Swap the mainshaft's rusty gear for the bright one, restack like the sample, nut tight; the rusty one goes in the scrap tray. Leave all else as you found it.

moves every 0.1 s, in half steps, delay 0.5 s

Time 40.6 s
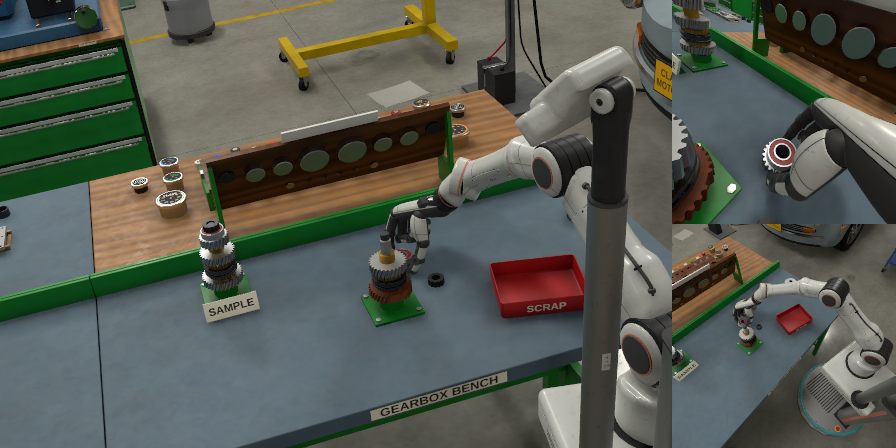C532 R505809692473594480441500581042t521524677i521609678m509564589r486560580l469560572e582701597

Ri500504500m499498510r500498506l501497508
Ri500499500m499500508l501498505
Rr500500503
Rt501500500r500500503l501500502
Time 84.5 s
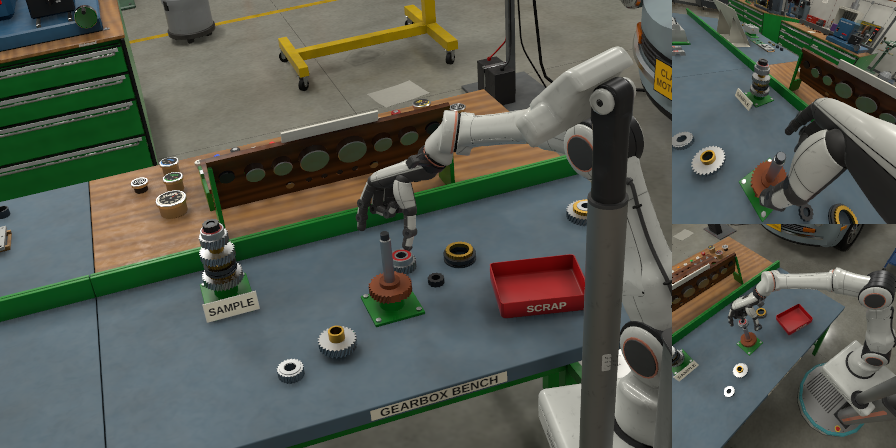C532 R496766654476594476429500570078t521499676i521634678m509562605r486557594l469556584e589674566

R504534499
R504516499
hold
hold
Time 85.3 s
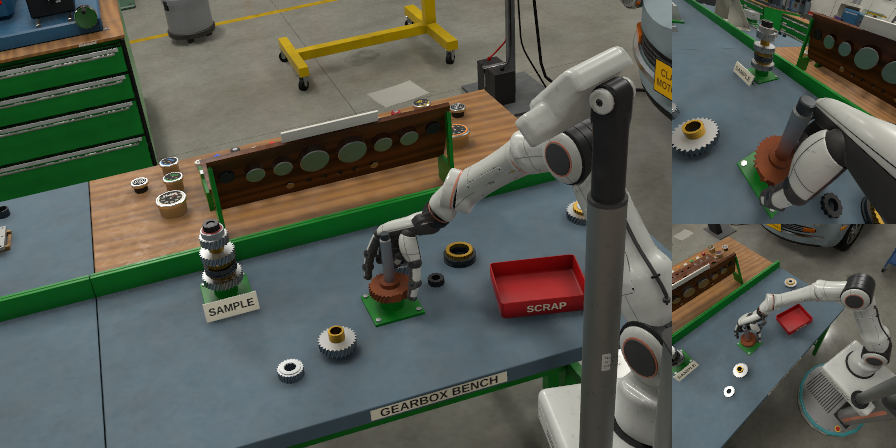C532 R496798654475594476429500570078t521499676i521634678m509562605r486557594l469556584e583682576

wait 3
Rt500505500i500497500
Rt500510500i500492500
Rt500513500i500489500
Rt500513500i500489500
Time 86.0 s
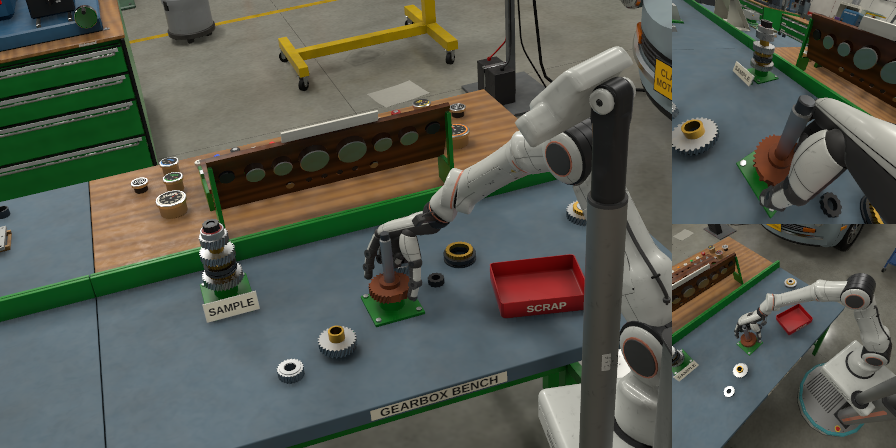C532 R496798654475594476429499571078t521499676i521634678m509562605r486557594l469556584e583681576

Rt500501500i500497500
Rt501513500i501490500m500500498r500501498l501500499
Rt502530498i502473498m500499495r500500496l501500496
Rt503547494i504458494r500500496
R502492500i503459494m500500495r500500496l501501496
R502478500t503549492i503456492m500500495r500500496l501501497
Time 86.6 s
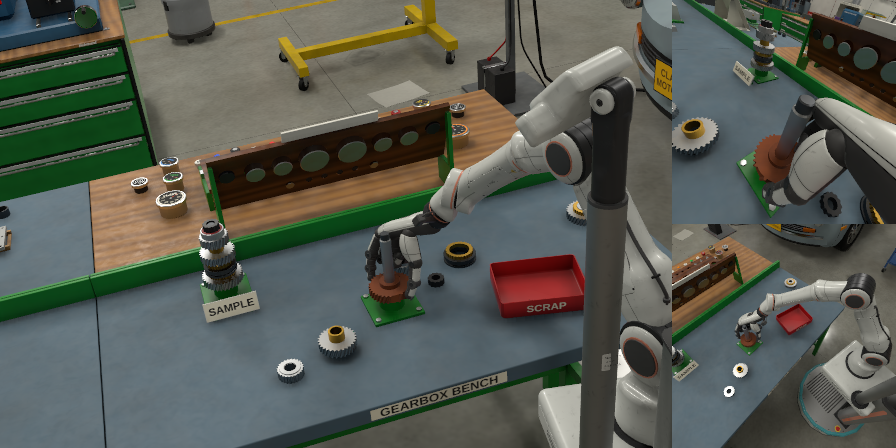C532 R496798654476594476429500571063t521508676i521623678m509562605r486557594l469556584e583681576

R502456500r500500496l501501497
R502420500m500500496r500501496l500501497
R502392500m500500496r500501496l500501497
R504374501
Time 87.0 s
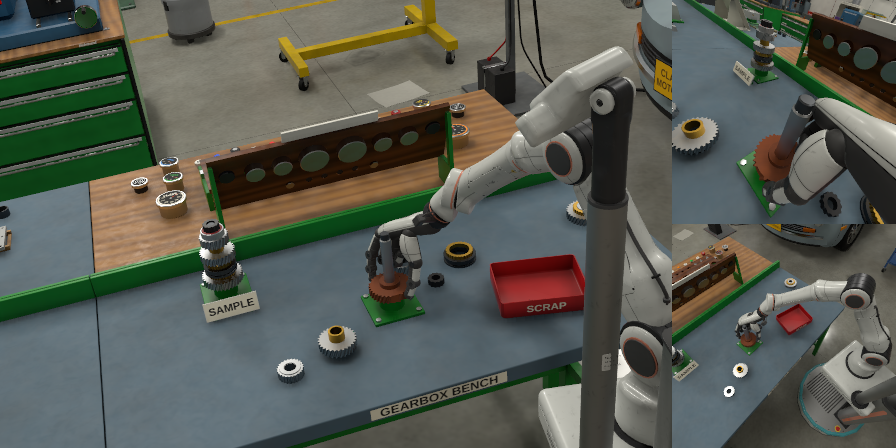C532 R496798654476594476429500571060t521510677i522621678m509561600r486557590l470556581e583681576

R502370501m500501496r499501496l500501497
R502374501t504546492i505457493l500501497
R504382501
R515400501t503544493i504459494m500501498r500502499
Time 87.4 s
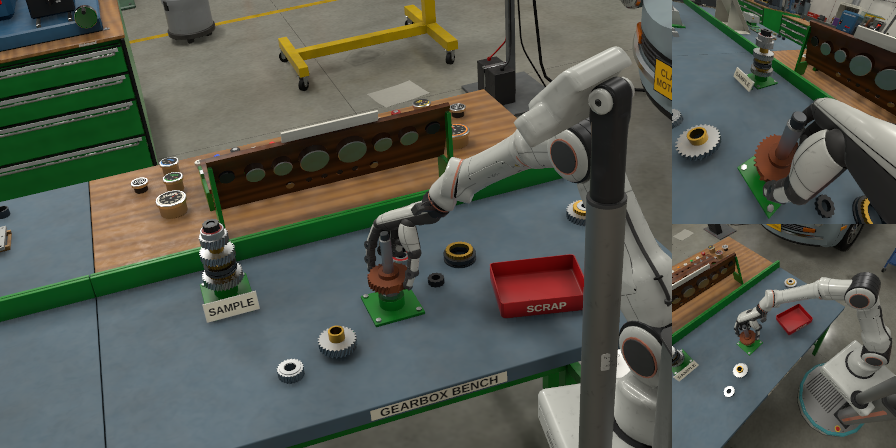C532 R496788654475594476429500571060t520510677i520621678m509562595r486557585l470558577e585679573

R529424499500498500500t503543493i504460494r500502499l500500499
R561450497498496500500t503542494m500501499r500502499
R592468498498494500500i504460494r499502499
R611484498500494500500t504541494i503461494
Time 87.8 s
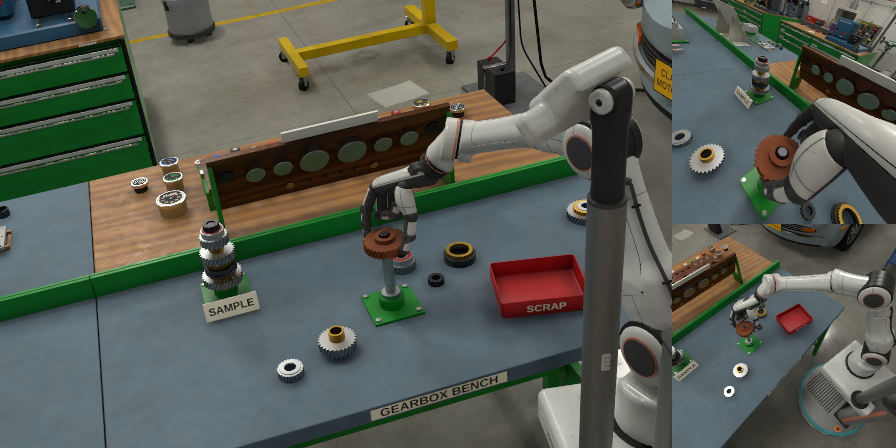C532 R496764654476594476429499571060t521510677i521621678m509563590r486558581l469559573e590674565

R612492495500492500500
R612498495498492499500t504543494i503459494
R613504497498492499500
R614508497498490499500
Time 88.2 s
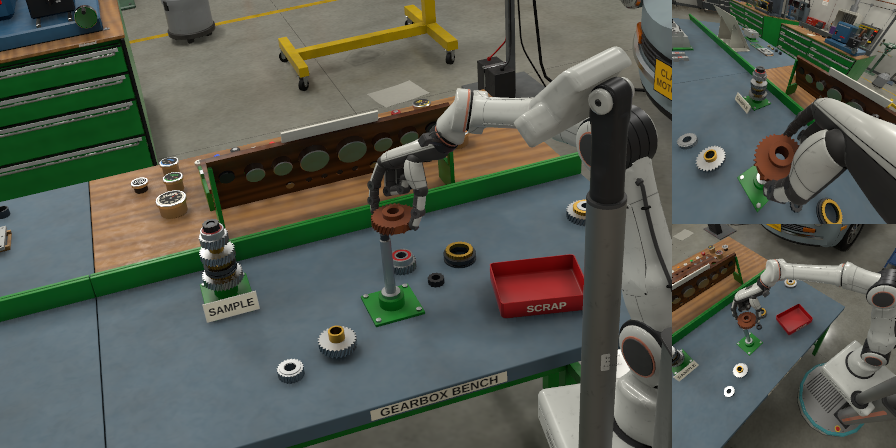C532 R505751654476594476428499570061t520511677i522622678m509564589r486560580l469559572e594671561

R612512495498490499500
R608518496498490499500
R608524496498490499500t504544493i504458493
R602534498498492499500
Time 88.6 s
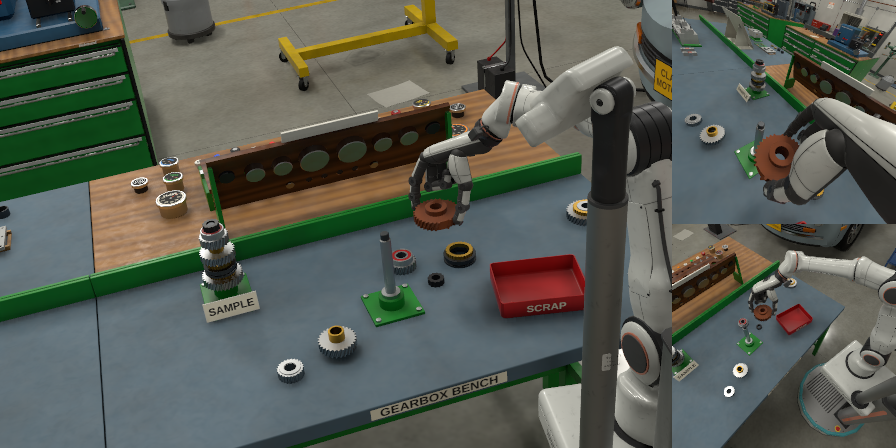C532 R529752653477594475425499566061t520511677i521621678m509564589r485561579l469559572e602669555

R594540498498492499500
R583548496500492498500
R573556497500492498500
R561562497498492499500i505459494
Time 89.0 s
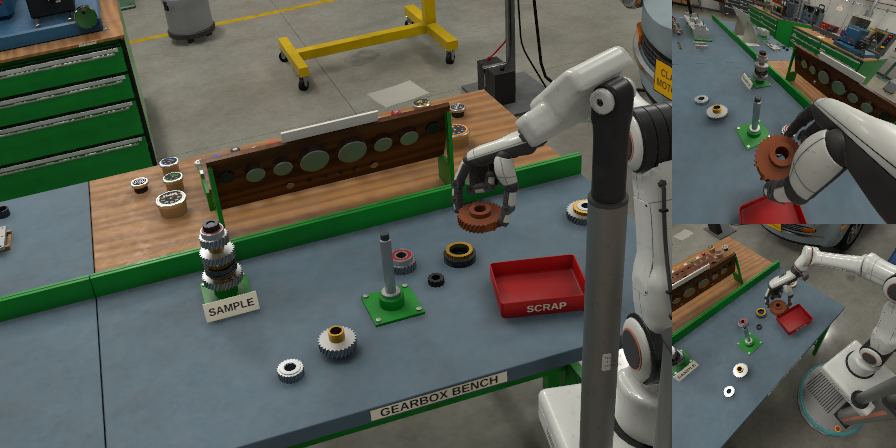C532 R552756653478594474421499561061t520511677i520621678m509564589r485561579l469559572e607668554

R551570498498494499500
R539578499500494498500
R526582498
R516566498500496500500
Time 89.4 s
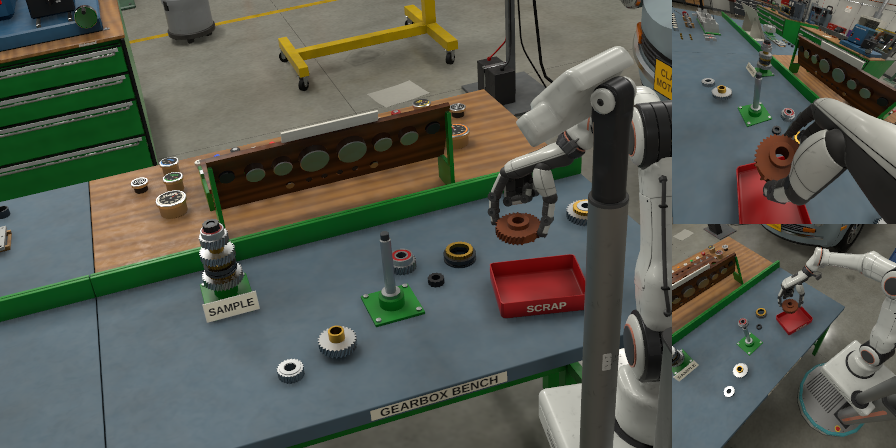C532 R571767652480594473418499557061t520511677i520621678m509564589r485561579l469559572e611669558

R506544499
R501516498
hold
R501490498
